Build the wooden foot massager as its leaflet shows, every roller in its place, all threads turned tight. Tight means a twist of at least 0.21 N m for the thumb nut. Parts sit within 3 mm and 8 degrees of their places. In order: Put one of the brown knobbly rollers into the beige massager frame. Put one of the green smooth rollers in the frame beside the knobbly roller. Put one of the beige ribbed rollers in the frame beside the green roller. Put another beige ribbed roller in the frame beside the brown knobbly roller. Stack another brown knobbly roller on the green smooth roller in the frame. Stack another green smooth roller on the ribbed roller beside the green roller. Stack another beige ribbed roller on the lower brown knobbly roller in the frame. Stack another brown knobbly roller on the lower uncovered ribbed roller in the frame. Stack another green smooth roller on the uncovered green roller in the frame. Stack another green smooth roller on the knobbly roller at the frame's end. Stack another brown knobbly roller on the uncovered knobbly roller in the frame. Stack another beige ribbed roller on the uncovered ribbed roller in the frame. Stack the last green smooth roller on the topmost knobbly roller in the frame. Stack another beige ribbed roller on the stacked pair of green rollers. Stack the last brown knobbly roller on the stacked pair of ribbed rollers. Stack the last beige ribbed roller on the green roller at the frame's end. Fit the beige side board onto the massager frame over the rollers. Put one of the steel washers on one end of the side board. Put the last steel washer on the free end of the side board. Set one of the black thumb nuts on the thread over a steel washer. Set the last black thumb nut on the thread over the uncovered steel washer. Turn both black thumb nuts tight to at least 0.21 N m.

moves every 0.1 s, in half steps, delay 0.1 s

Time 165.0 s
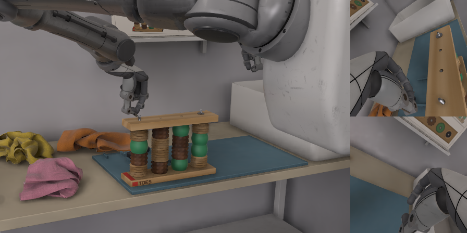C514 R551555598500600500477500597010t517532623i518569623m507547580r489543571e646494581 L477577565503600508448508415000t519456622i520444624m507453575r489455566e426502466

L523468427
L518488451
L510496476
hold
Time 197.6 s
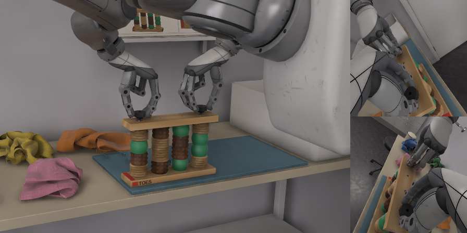C514 R518574572501600500402501482022t515531633i526568635m507571635r489547560e626501585 L480574552500600501410500457022t515469634i526430636m507431635r488453560e428488467

R501500497501596502500t499512497 L502498499498598501500t501488497e529552574
R501500497501600502500t499512497 L502498499498602501500t501488497
R499500498503604501500t499512497 L502498499498604501500t501487497e549532590
R499500498502604499500t499511497 L502498499498604501500t501487497
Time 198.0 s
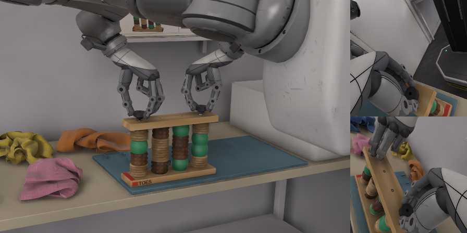C514 R517574571500600499412500548022t515531633i526568635m507571635r489547560e627515584 L480574552500600501403500525022t515469634i526430636m507431635r488453560e433497480

R499500498502604499500t499512497e409538491 L502498499499602503500t501487496e558518582
R499500498502604499500t499512497 L502500499499602503500t501487496
R499500498501602497500t499512497e395498488 L502498499499602503500t501487496e554508566
R501500497501602497500t499512497e390444492 L502498499499604503500t501487497e551488559
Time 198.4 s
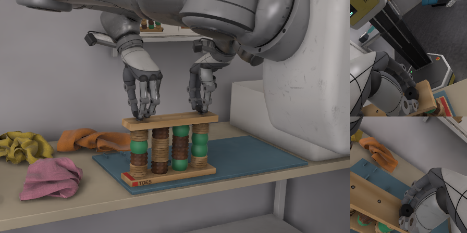C514 R517574572499600499468501595022t515531633i526568635m507570635r489547560e611524582 L480574552501600501444500583022t515469634i526430636m507431635r488453560e442501495

R501500497503604497500t499512497e389410490 L502498499500604504500t501487497e551464554
R502498499503588497500t499512497e409416484 L502498499500588504500t501487497e545456540
R502498499501552497500t499512497 L502498499499550503500t501488497
Rt499512497 L502498499501518502500t501487496
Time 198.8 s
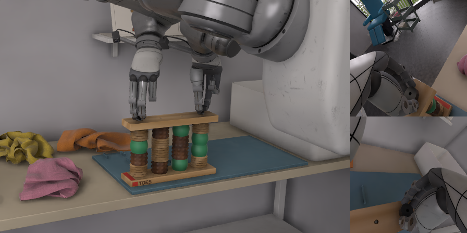C514 R517574572499600500532500595022t515531634i526568635m507570635r489547560e591510580 L480574552501600500506500600022t515469634i526430636m507431635r488453560e452495504

Rt499512497 Lt501487496
Rt499512496 Lt501487497
Rt499512496 Lt501488497
Rt499512497 Lt501488497e499522503
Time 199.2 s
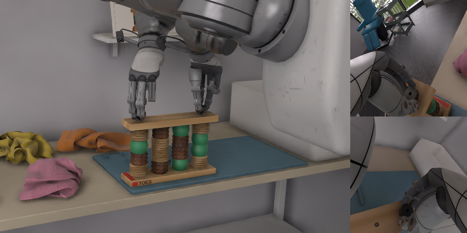C514 R517574572500600500535500594022t515531633i526568635m507570635r489547560e589509580 L480574552500600500509500600022t515469634i526430636m507431635r488453560e452494504

Rt499512497 Lt501487497e493542499
R502498499500498500500t499508498i499497499m500496499e497488499 L500498500500496500500t500492498i499505499m500504499e494542496
R502498499500488500500t500502500i500499500m500499500e498470501 L500498500500488500500t500498500i500501500m500501500e497526499
R502498499500470500500t500499500i500501500m500501500e512458508 L502496499500472500500t500501500i500499500m500500499
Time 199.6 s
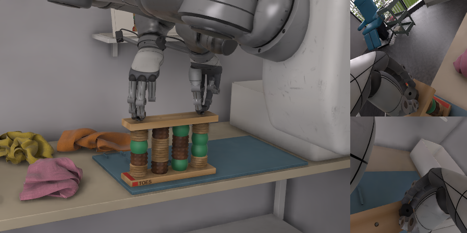C514 R517574572500600500533500594022t515531633i526569635m507571635r489547560e589508580 L480574552500600500507500600023t515469634i526430636m507430635r488453560e451499503

R501498497500434500500 L501498497501438502500m500500499
R503498497500404500500i500501500m500501500e577472522 L499498498501410502500t500501500i500499500m500500499
R506498498500390500500t500499500i500501500m500501500 L499498498500396500500m500499500
R506498498498386501500t500498500i500503500m500503500e605480518 L501498497501394497500t499503500i500496500m500498500e458500453
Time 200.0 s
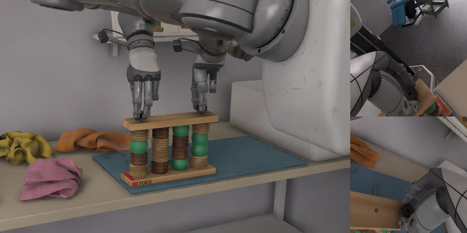C514 R517574572501600500483500598026t515529634i526570636m507572635r489547560e597500582 L480574552499600500460499592026t515471634i526429636m507428635r488453560e447500500

R503498497498386501500t500497500 L500498496501394497500i500496500m500497500
R504496498499386503500t500498500e596478507 L498498496500394500500i500496500m500497500r500501502e454490433
R504498498499386503500i500503500m500501500r500498504 L500500496499394498500r501502506
R504498498497388503500r500497507e545446494 L500498496501398497500r501503507e455480424
